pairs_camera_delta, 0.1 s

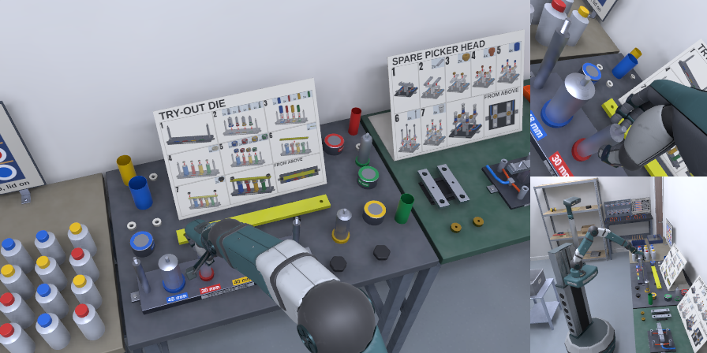R -142 177 1209, 1 62 79, -55 -65 52, 33, tips 15 23 124, 21 71 125, 4 71 125. Base. Camera 1166, -1 -63 -77

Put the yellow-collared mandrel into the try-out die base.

position x=+21 y=-19 z=-22 rotation rx=+0.0 ry=+1.3 rz=+1.5 grip=+14 thumb thumb_x=+0 thumb_y=-7 thumb_z=+0 index index_x=+0 index_y=+7 index_z=+0 middle middle_x=+0 middle_y=+7 middle_z=+0
